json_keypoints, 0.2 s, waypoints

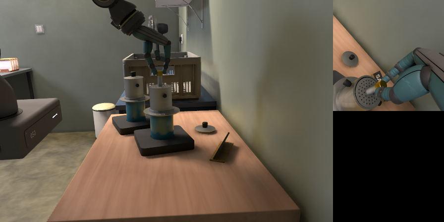R 489 19 201, 6 0 -100, 100 5 5, 3, tips 13 28 105, 13 50 106, 5 37 55. Base. Camera 457 -654 282, 7 96 -27, 100 -8 -3
{"arm": {"points": [482.3, 18.8, 321.3, 477.2, 18.4, 200.8, 500.6, 19.5, 202.1], "thumb": [12.8, 27.6, 104.7], "index": [13.0, 50.4, 105.9], "middle": [5.5, 36.8, 54.7]}, "base": [0.0, 0.0, 0.000]}

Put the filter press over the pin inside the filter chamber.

{"arm": {"points": [482.2, 19.1, 305.2, 478.7, 18.7, 184.8, 498.7, 19.6, 185.9], "thumb": [12.9, 35.8, 102.6], "index": [14.2, 42.5, 103.6], "middle": [5.4, 36.8, 54.5]}, "base": [-0.1, 0.1, 0.000]}
